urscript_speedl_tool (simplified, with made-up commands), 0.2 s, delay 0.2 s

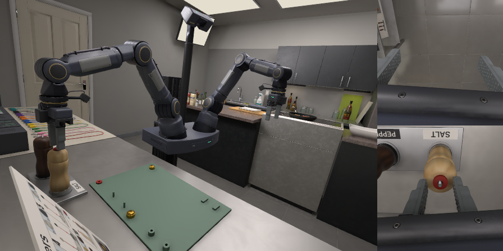R -388 245 551, 0 100 0, 84 1 -54, 35. L 462 152 964, 0 100 0, 71 0 71, 110. Base. Camera 1291, 3 25 97, 99 -11 0

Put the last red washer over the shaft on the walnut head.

right: speedl(in_tool([-0.003, 0.001, -0.054, 0.00, 0.00, 0.00]), a=5)
right: rq_move(173)
left: speedl(in_tool([0.000, 0.000, 0.000, 0.00, 0.00, 0.00]), a=5)
left: rq_move(0)
set_base([0.000, 0.000, 0.00])
